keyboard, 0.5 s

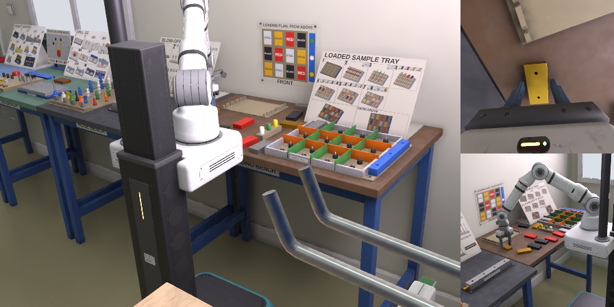R -135 651 2014, -1 100 0, 61 0 -79, 54. Base. Camera 673, -2 40 92, 100 6 0

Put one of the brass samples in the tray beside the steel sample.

> f6 x40
